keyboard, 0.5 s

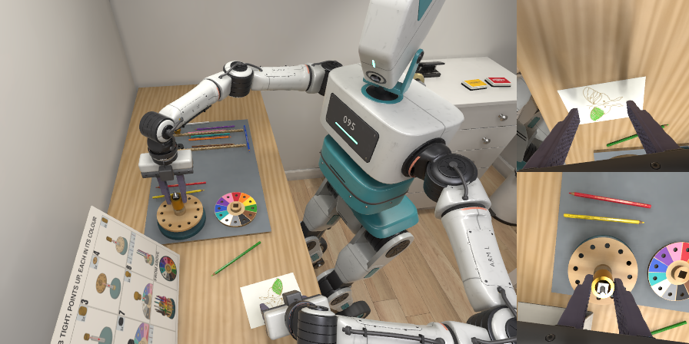R -227 682 559, 0 100 0, 99 0 16, 33. L 69 748 281, -14 87 48, -96 0 -28, 76. Base. Camera 1640, 1 71 70, 100 -2 0

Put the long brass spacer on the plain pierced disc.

R> d1 f15 z13
